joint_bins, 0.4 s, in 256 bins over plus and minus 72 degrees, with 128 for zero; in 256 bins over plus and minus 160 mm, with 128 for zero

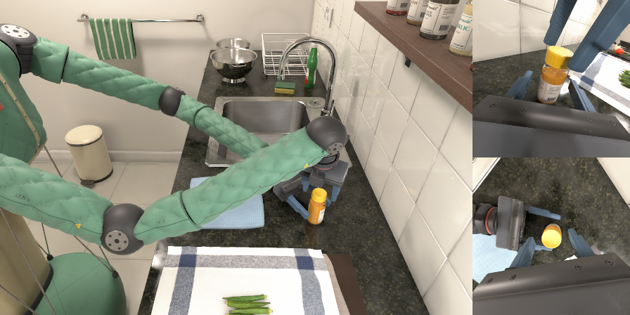R joints 61 8 -19 61 34 -107 136, 1046 -166 1019, 12 23 -97, 88 -48 0, 66. L joints 63 15 -71 66 99 -11 141, 1044 -162 955, 57 -80 -17, -81 -58 0, 72. Torso joints 707. Camera 846 -815 1603, -2 81 -59, 100 3 -1

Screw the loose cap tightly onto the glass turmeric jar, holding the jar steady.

128 130 128 139 131 119 134 154 134 141 116 143 114 135 154 167 127
